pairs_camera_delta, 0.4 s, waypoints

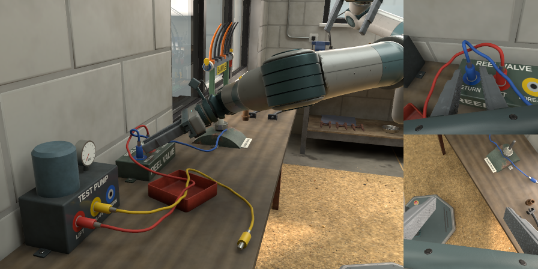R 491 -360 1300, -43 90 0, -57 -27 78, 128. L -147 29 1040, -87 48 11, -5 -31 95, 33. Camera 438, 1 -95 -31

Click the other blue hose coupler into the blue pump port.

R: position x=+1 y=+0 z=+0 | L: position x=+71 y=-104 z=+44 rotation rx=-7.8 ry=+14.5 rz=-6.1
